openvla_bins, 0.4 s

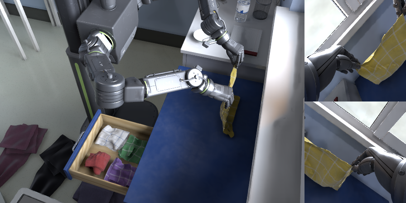R 289 -4 1157, 37 51 78, 91 -3 -41, 0, tips 11 40 104, 18 42 105, 2 38 106, -10 38 102, -24 39 92. L 356 -157 1282, 24 73 64, -79 -24 57, 0, tips 15 -38 105, 18 -46 107, 6 -40 106, -10 -38 102, -23 -40 92. Base. Camera 1217, -3 -64 -77

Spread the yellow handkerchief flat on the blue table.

100 142 160 123 126 131 0 128 128 128 128 128 128 128 128 128 128 128 128 128 128 128 100 142 160 130 134 135 0 128 128 128 128 128 128 128 128 128 128 128 128 128 128 128 128 128 128
